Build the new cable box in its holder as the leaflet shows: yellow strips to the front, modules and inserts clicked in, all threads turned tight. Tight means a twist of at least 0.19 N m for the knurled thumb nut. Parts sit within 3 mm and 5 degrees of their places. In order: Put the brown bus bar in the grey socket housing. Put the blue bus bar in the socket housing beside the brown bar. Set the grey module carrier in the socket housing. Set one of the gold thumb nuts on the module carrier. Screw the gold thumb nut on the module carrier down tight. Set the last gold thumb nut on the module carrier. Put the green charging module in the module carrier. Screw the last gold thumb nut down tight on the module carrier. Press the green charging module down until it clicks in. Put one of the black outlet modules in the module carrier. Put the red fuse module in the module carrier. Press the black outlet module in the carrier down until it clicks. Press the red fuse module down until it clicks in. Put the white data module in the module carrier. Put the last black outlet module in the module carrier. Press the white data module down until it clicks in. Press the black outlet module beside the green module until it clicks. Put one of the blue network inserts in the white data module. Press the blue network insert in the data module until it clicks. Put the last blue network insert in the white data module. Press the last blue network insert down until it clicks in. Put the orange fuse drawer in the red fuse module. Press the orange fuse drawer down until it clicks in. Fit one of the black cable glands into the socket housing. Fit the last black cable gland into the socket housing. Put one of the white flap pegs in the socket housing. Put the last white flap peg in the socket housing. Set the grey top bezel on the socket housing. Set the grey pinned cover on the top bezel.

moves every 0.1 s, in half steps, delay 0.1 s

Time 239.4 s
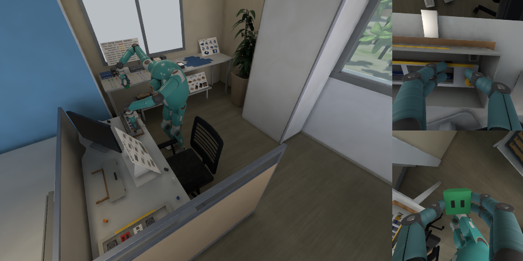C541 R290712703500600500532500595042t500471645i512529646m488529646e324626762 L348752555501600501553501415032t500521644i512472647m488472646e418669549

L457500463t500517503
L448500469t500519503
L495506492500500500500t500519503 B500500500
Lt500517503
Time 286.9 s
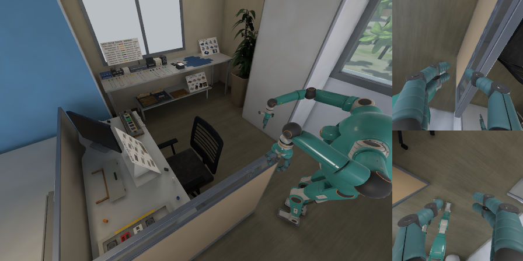C541 R651739541499600500542500591056t500463646i512536646m488536646e724663545 L598673380500600500424500565028t500523645i512477647m488477647e648629327

hold
B500502501
B501506503
B501509505
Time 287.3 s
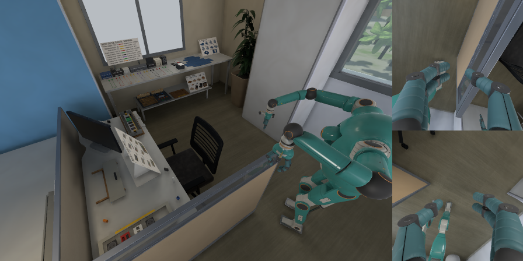C541 R651739540499600500541500591056t500463646i512536646m488536646e724663543 L599673379500600500424500565028t500523645i512477647m488477647e648629326

B501512506
B501516508
B502519510
B502521512
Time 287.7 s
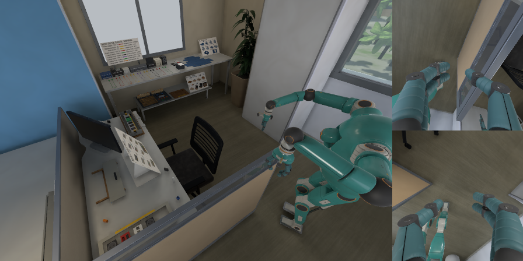C541 R645739533499600500539500592056t500463646i512536646m488536646e719663539 L596673371500600500423500563028t500523645i512477647m488477647e647629320

B502524513
B503527514
B503529516
B503531517
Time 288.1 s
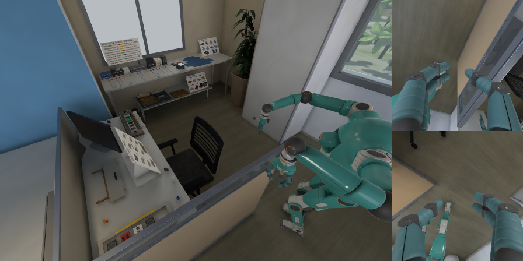C541 R633739520499600500536500593056t500463646i512536646m488536646e707663529 L591673357500600500420500560028t500523645i512477647m488477647e644629308

B503533517
B503534518
B504536520
B504537520
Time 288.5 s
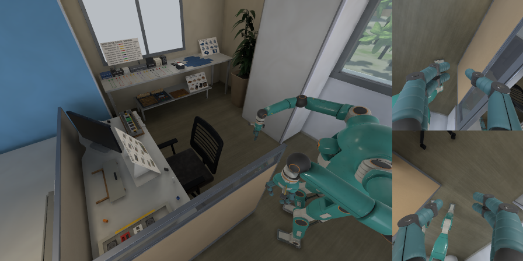C541 R618739502499600500530500595056t500463646i512536646m488536646e692663516 L585673337500600500417500555028t500523645i512477647m488477647e641629292

B504538521
B503538521
B503538521
B504538520
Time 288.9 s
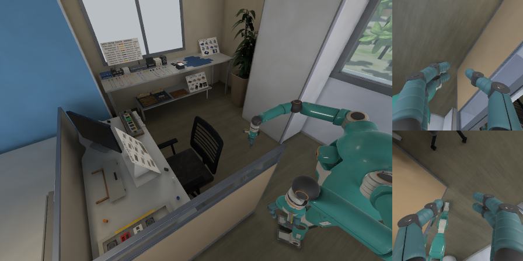C541 R602739481500600500524500597056t500463646i512536646m488536646e675663500 L580673314500600500413500550028t500523645i512477647m488477647e639629273

B504537520
B503537520
B503537520
B504534519
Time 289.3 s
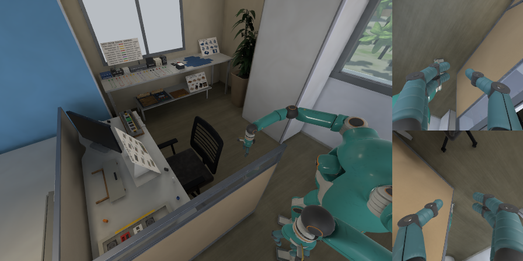C541 R588739459500600500518500598056t500463646i512536646m488536646e660663482 L576673291500600500410500544028t500523645i512477647m488477647e638629253

B504533518
B503532517
B502529515
B502526514
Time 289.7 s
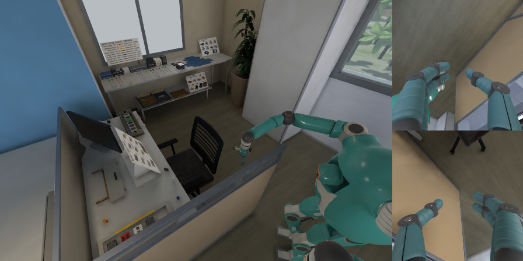C541 R577739440500600500512500599056t500463646i512536646m488536646e647663466 L574673271500600500408500539028t500523645i512477647m488477647e638629236

B503524513
B503522512
B502519511
B501515509
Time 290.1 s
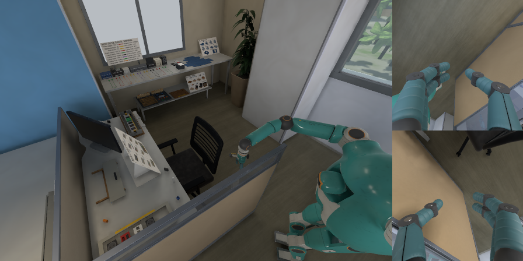C541 R569739425500600500509500600056t500463646i512536646m488536646e638663454 L573673256500600500407500536028t500523645i512477647m488477647e638629224

B501512507
B501509505
B501506503
hold
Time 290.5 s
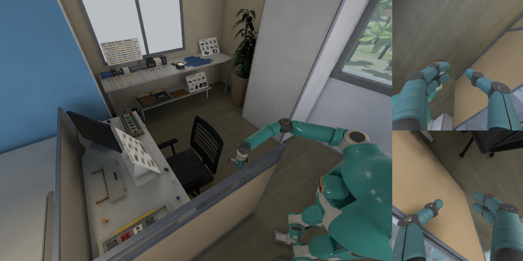C541 R566739418499600500507500600056t500463646i512536646m488536646e633663447 L574673249500600500406500534028t500523645i512477647m488477647e639629217

B502502501
B507504501
B513508502
B518512504
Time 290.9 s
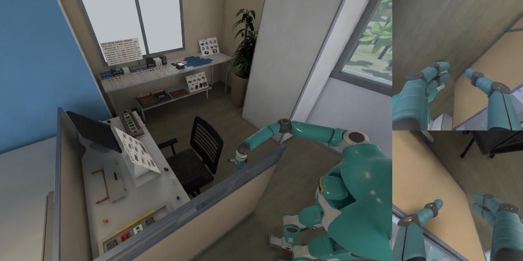C541 R564738417499600500506500600056t500463646i512536646m488536646e631663446 L572673248500600500406500534028t500523645i512477647m488477647e638629216

B523516505
B529519506
B534521507
B538524508
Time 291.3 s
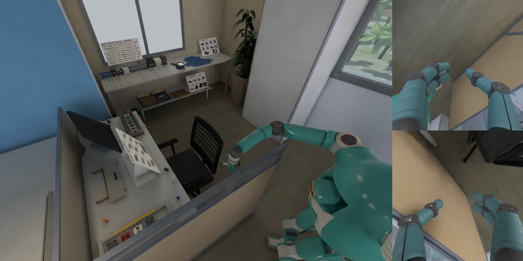C541 R550739410499600500505500600056t500463646i512536646m488536646e619663441 L561673241500600500405500532028t500523645i512477647m488477647e629629211

B542527508
B546530509
B550532510
B553533511
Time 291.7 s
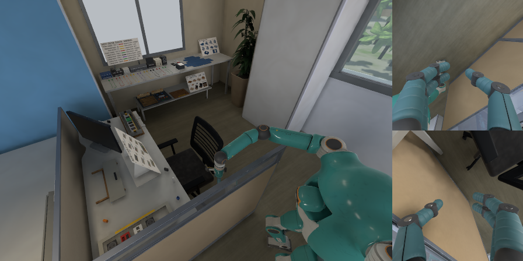C541 R526739399499600500502500600056t500463646i512536646m488536646e595663432 L542673231500600500404500530028t500523645i512477647m488477647e611629203

B554535511
B556537511
B559538512
B559538512
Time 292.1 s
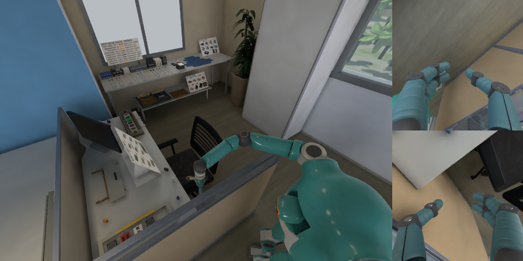C541 R497739384499600500498500600056t500463646i512536646m488536646e565663420 L518673216500600500403500526028t500523645i512477647m488477647e589629191

B559538512
B560538512
B560538512
B558538512
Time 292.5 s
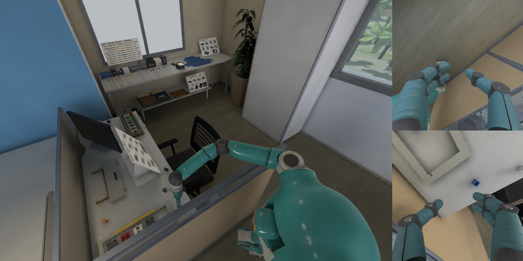C541 R465739366499600500495500600056t500463646i512536646m488536646e532663405 L493673200500600500403500523028t500523645i512477647m488477647e565629177

B557537512
B554535511
B551533510
B549531510
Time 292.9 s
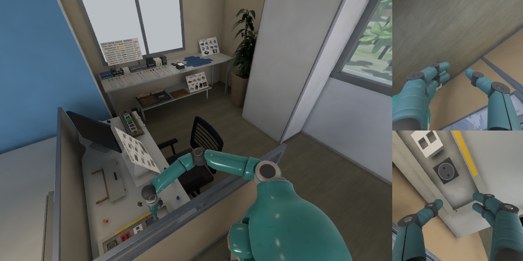C541 R436739349500600500491500600056t500463646i512536646m488536646e501663389 L469673183500600500402500519028t500523645i512477647m488477647e542629163

B546529509
B541526508
B537524508
B532521507
